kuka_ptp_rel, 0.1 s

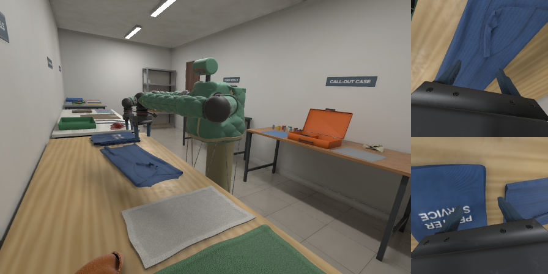R joints 38 90 -45 132 93 -78 35, 511 -446 919, 1 18 -98, -9 98 17, 80. L joints 92 41 -90 122 91 -90 11, 627 82 981, 0 0 -100, 94 35 0, 80. Torso joints 628. Base. Camera 1086 1146 1264, -65 -72 -24, -75 66 6

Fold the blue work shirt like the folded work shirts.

R: PTP_REL {A1 4.08, A2 -1.19, A3 -4.06, A4 0.05, A5 -0.60, A6 -0.68, A7 1.62}
L: PTP_REL {A1 -0.08, A2 0.00, A3 -0.06, A4 0.01, A5 -0.11, A6 0.06, A7 0.01}
SET_torso({t1 1.2})
